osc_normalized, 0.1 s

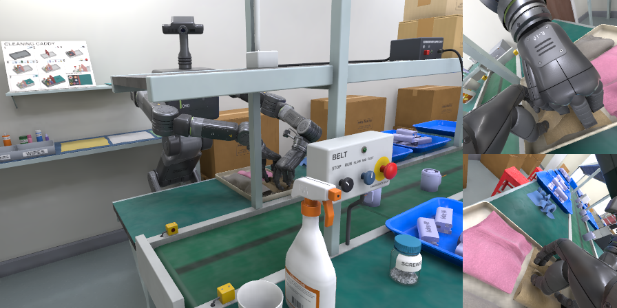R 536 109 21, 11 0 -99, 5 100 0, 21, tips 15 28 124, 24 63 125, 7 65 125, -10 41 62, -21 39 57. L 620 103 20, -4 0 -100, -4 100 0, 22, tips 15 -27 124, 24 -63 126, 7 -65 125, -10 -41 61, -22 -40 56. Base. Camera 1482 -620 461, -83 49 -27, 51 86 -5

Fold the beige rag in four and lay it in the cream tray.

[-0.001, 0.007, 0.000, 0.000, 0.000, 0.000, 0.21, 0.000, 0.000, 0.000, 0.001, 0.015, -0.007, 0.002, -0.009, 0.000, 0.000, -0.001, 0.007, 0.000, 0.000, 0.000, -0.001, 0.006, 0.001, 0.000, 0.000, 0.000, 0.17, 0.000, 0.009, 0.001, -0.003, -0.016, -0.001, 0.000, 0.000, 0.000, 0.000, 0.000, 0.000, -0.001, 0.002, 0.006, 0.000, 0.000, 0.000]
